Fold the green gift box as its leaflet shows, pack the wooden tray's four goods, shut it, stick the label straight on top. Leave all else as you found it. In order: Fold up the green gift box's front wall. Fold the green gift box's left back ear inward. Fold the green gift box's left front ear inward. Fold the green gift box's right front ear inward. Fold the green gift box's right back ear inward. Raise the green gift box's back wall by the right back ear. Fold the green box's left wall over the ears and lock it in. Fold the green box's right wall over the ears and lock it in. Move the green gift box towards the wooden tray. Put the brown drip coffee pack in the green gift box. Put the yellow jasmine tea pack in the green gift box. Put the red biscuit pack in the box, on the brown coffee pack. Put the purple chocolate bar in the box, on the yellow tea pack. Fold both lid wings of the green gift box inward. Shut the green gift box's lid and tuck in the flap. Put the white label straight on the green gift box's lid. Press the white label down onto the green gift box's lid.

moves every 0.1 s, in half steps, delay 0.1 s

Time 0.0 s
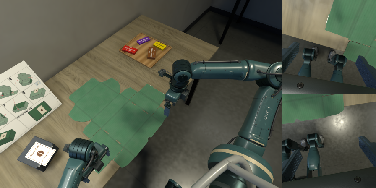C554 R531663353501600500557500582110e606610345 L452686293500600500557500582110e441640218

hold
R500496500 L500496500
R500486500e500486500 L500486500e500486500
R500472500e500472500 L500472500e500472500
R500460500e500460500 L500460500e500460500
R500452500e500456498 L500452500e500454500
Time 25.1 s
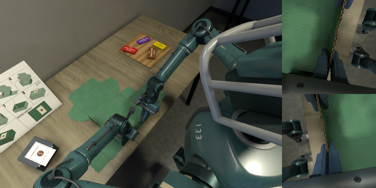C554 R496703356471589466423500564002e562613411 L483706336516597520578500438004e444621264

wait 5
L498500502
hold
hold
R502514498500498496512
R502506500500498496519 L496502502
R502480506 L498508500
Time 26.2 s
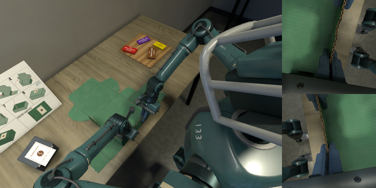C554 R496704356472590466423501564008e561613411 L483706337516597520578500438003e444621264

R511458515500498500509 L502514498
R524446526 L504518498
R534446532500500502515 L504520498
R544458537498500504500 L504522498
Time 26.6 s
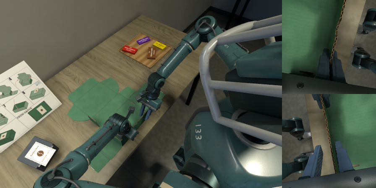C554 R499697359473590465422501563026e567610413 L483706337515597521578501438003e444621264

R552474537496500506521
R558488540494500506500e589502512
R562496536494498504500e598516508 Le502506506
R570508533496498502500e602532502
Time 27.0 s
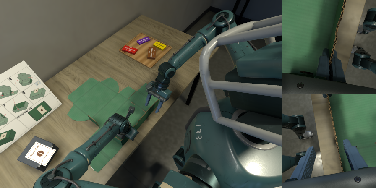C554 R510690366469588463422500563055e585607416 L483706337515597521578501438003e444621264

R574524529498500502500
R555548520e561536494 Le502512504
R525566510e520540497
R501570508e484534501
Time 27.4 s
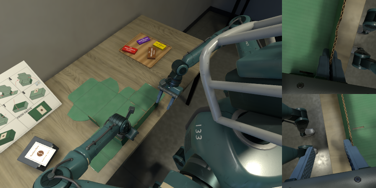C554 R524695371468586461422499563055e603614416 L483706337515597521578501438003e444620265

R487562513
R472542524
R460522532
R448508527
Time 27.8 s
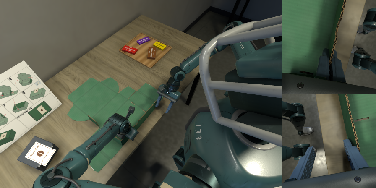C554 R522707374469586461422500562055e599620417 L483706337516597521578501438003e444620265

R443504516
R442502502
R443502488e444500498
R448500475e442496496
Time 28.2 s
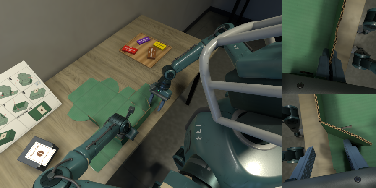C554 R512708378469587461422500562055e589622417 L483706337516597521578501438003e444620265

R454500469500500500495
R464500466
R474502464498500500486
R486502469
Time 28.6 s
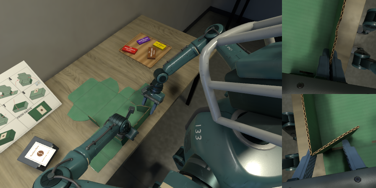C554 R502708372469587461422500562050e578622415 L483706337516597521578501438003e444620265

R494502474500500500483
R497500480
R499500482500500500483
R501502486
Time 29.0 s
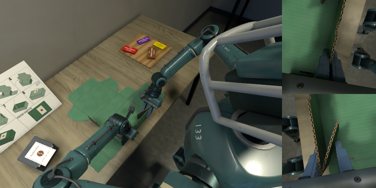C554 R500708366469587461422500563024e574622415 L483706337516597521578501438003e444620265

R501502492498500500484
R502502494
R505500492
hold
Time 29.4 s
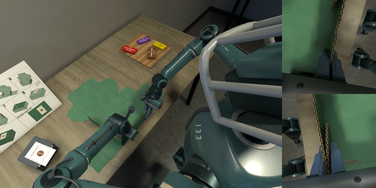C554 R500708364468586462423499564008e574622415 L483706337516596521579500438003e444620265

R505500492498496498500
hold
hold
R504498500498494498510
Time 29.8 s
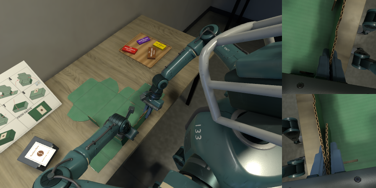C554 R500708364467586462423499564008e574622415 L483706337516596521579501438003e444620265

R503496508498496498517
R505486520498496498500
R506476530e520484505
R514460539 L502518498
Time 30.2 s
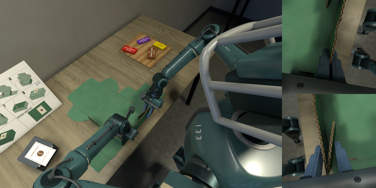C554 R501707366468586461422499563025e575622415 L483706337516596521579501438003e444620265

R519450547 L502514498
R518448557 L500508500
R512454567500500504494 L500502498
R495464576502500506500 L500498496500504498500
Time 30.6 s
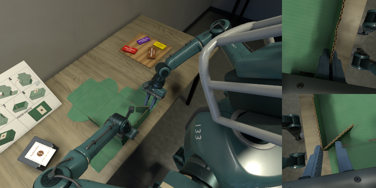C554 R505697374468586460422500562025e585617417 L483706338516596521579501439003e444620265

R483478581504498506491 L500492496504502496500
R470492586503498508500e496504500 L498490498506500494500
R462502592501498510487 L498490498508500493500
R456508595501498512500 L498492498508500493500
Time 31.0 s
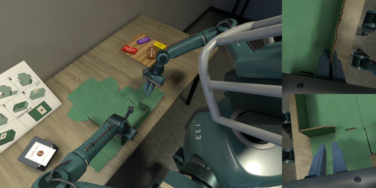C554 R502692391464585461421495561012e590617417 L482705337517596523579501438003e443620262

R456510593501498512500 L498492496506500492500
R458508592503498510500 L498492496506500492500
R458510588503498508500e450522493 L498490498508500493500
R457522573504498506500e443524488 L498492498508500495500
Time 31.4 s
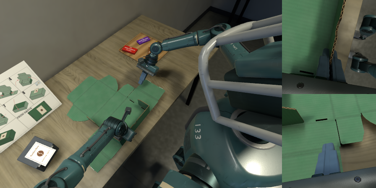C554 R493693411458582461421488560000e584623416 L482703336522594528579500438003e443620257

R456538555504500502500e437530482 L498492498506500494500
R460556528e437538478
R466564506
R471566486
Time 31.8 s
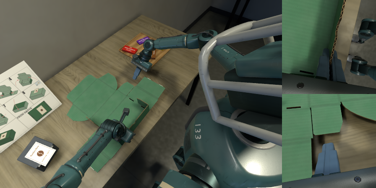C554 R484699423456581462421485559000e571629413 L481701336524592532579501438003e443620254

R475554476
R478524475
R481492479
R485464481502500500500
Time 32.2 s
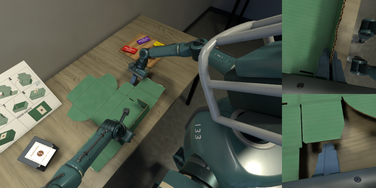C554 R479710419456582462421485559000e564636409 L481701336524592531579501438003e443620254

R489450483
R485456479e503468508 L502506502498500500500
R482476475498502502500e494480504 L504510504494502504500
R476492468500502500500 L506516504490502507500
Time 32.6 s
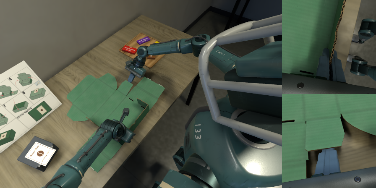C554 R476701415456582463421484559000e565630410 L481701336524592531579500439003e443620254

R472504464 L506516506489502509500
R468514460502502498500 L506518504490502507500
R467522458504504498500 L504520504490502507500
R465522454508504495500 L504520502492502503500
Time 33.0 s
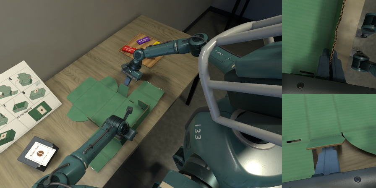C554 R470702408456582464422485560000e561629409 L482705337518595524579501439003e443620262

R465520452513502491500 L504514500
R465524454517502487500e444482470 L502512498
R470532460519504485500e440484466
R476534470517504487500e450494467
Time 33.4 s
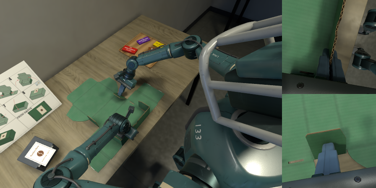C554 R463707398461588472422484561000e552628404 L483706337515597521579501439003e444620265

R483530481515500489500e460500469
R491512491515486489500e468496474
R494488496517470491512e471488480
R496466502517452491500e477482483
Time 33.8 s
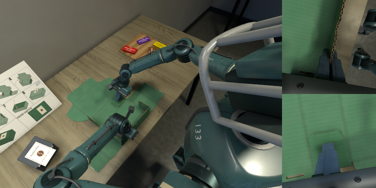C554 R459712394469594483419484557000e542627398 L483706337515597521579501439003e444621265

R499452508517442491500e477476485
R501448510517438491500
R503454512517436491500
R505466514518436493500
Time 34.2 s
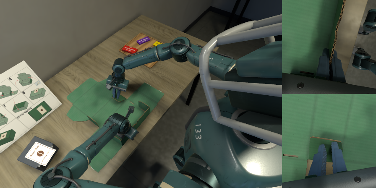C554 R459702394482597485403485520012e538622395 L483706337515597521579501439003e444620265

R505474520518438495507
R508484527520438499500
R510494529522438501512e504484506
R512498533522438501500e505482508
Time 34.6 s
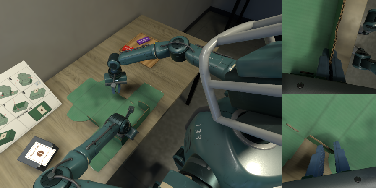C554 R461696398491599492404489473019e536620393 L483706337515597521579501439003e444620265

R514506535522438501512e507484510
R512506537522438501500e517490515
R510500529522440503500e515486517
R507500518514462501500e513492511
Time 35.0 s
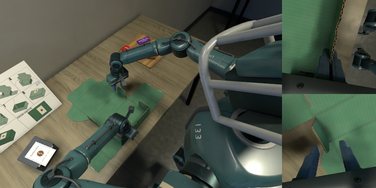C554 R463696404491600504426496433039e538616395 L483706338515597521579501439003e444620265

hold
hold
hold
R496524500500500500500
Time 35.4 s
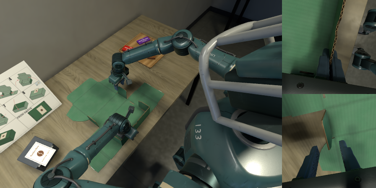C554 R464696407490599508438500421039e539615396 L483706337515597521579501439003e444620265

R494546500
R492560497500498500500 L500514498
R492554499500498502488 L500516500
R494536500 L500518500
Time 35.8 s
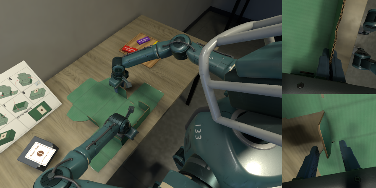C554 R463703407490599509439500421039e537621394 L483706338515597521579501439003e444620265

R496516500500500500500 L500520502
hold
hold
R498502504500500500486
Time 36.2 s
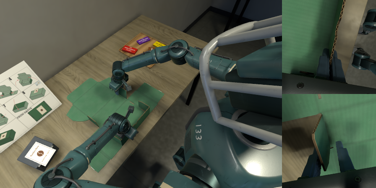C554 R463708406489599509439500421027e536624393 L482706338516597521579500438003e444621265

hold
hold
R500502500
R500502500498500500486
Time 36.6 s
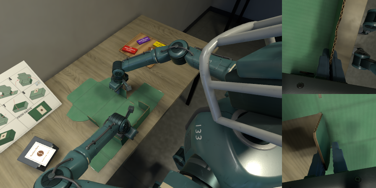C554 R463708407489599509439500421013e536625393 L482706338516597521579500438003e444621265

hold
R498502502
hold
hold
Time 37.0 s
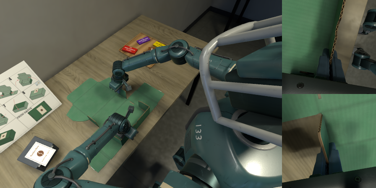C554 R463708406489599508439500421002e537625393 L482706338516597521579500438003e444621265

hold
R502496498507498508505
R506488492513498517500e528456532
R513486489515496521500
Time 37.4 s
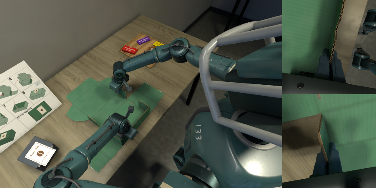C554 R463707406485598512438500421002e537623394 L482706338516597521579500438003e444621265

R515486487513496519500
R517488483513496519500e532476528
R519490479511496519500e534492528
R520492475511496517500e534502526
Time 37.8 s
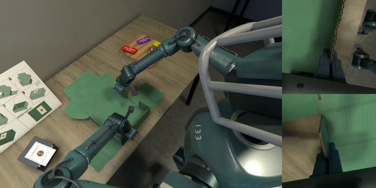C554 R466703405470592525438501422002e544614400 L483706338517596521578500438003e444621265

R520492473509496515500e529502522
R522498471507496512500e523500517
R522500469505494512505e519498513
R522504469503494510500
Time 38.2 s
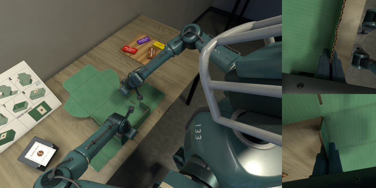C554 R469701403459584535437501422003e550614405 L483706338517596520578500438003e444621265

R522504467503494508500
R522506469502494506500
R520508469500494504500
R520510469
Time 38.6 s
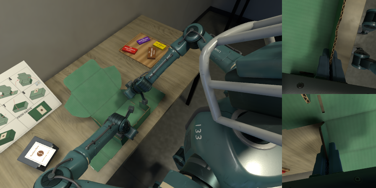C554 R474701400452579539437500422003e553615407 L483706338517596521578500438003e444621265

R520512469498494500500
R520518469
R520522469
R520526471
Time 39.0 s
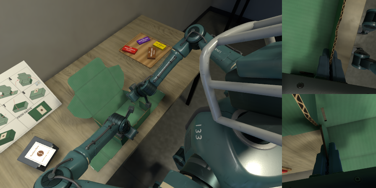C554 R478702397451577540437500422003e555617408 L483706338517596521578500438003e444621265

R518530473
R518534475
R515536477
R513536479
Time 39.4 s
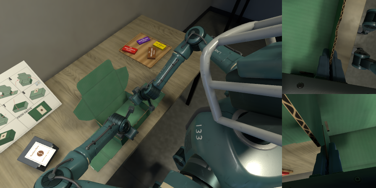C554 R482705394451577540438501422003e556619408 L483706337516596521578500438003e444621265

R511536481e498514498
R507530484e496506498
R507528486
hold
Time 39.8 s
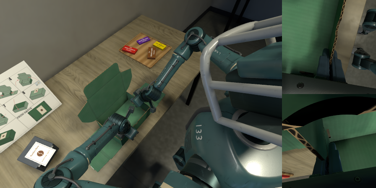C554 R483707392452579539438501422003e555620408 L483706337516596521578500438003e444621265

hold
R505524488498496500490 L498514502498498500511
L498506502498498500519
L496484500500500500500
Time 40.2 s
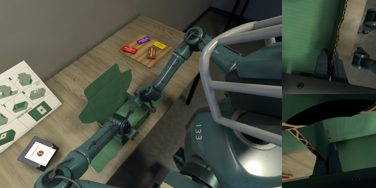C554 R483708391452579538439501421002e555620408 L483707337516597520579500438013e444621265

L491460491e495468484
L483444481500498498500
L476436474500494496500
R504522496498498502500 L464444470501482492500
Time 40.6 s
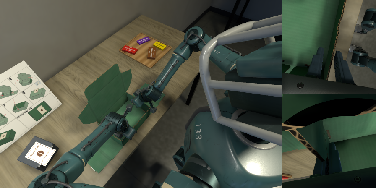C554 R483708391452579538439501421002e555620408 L480698335517596521579500439022e443616262

R504522496496498504500 L456460465499470486494
R504522496496500504500 L447478459499458480500
R504522496496500504500 L441488456500450476480
R504522496496500504500 L439492456502444474500
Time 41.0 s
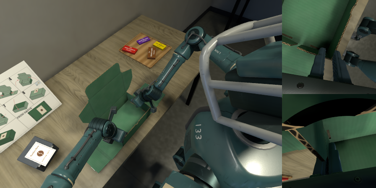C554 R483708392451579537439498421002e556620408 L471691327521594525591490460012e442613246

R504522496494500504500 L439492456502442474500
R504522496494500504500 L439492454502442474500e519502421
R504522496494500504500 L439490456502444474500
R504522496494500504500 L439488456502444474500
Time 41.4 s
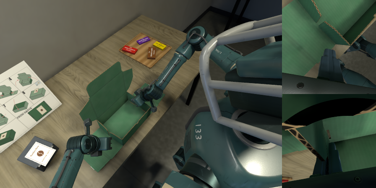C554 R483708392449579534439495421002e558620409 L458688317526589537596472499000e446615228

R504522496494500504500 L441490456502446476500
R504522496496500504500 L439498458501448478500
R504522496496500504500 L438510460499454480500
R504522496494500504500 L436526462497462480500
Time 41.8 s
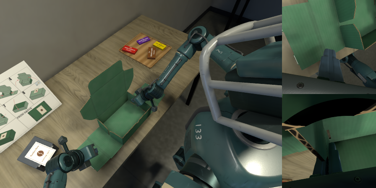C554 R484708392447579532439491421002e560621410 L446687308524584548583457534000e451615214

R504520496494500504500 L436538464497468480500
R504520494494500504500 L438550464497474482500
R504520494496500504500 L440556466497478484500
R504520494496500504500 L459568479497484490500e488518523
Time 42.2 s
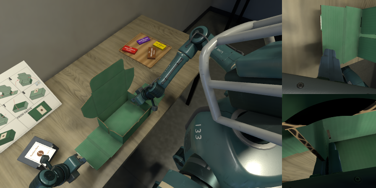C554 R484708392445578530439487421002e562621411 L433695300525582552567447552000e453618212

L478572493498490494500e486520529
R504520498498500502500 L494550500
L498520502
hold
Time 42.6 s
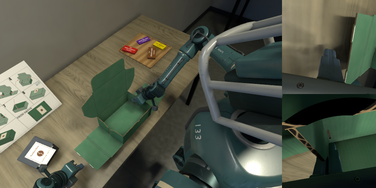C554 R484708392444578528440485421002e563621411 L428707298526581552561444557000e451622216

hold
L513508519
L528514536
L532498540
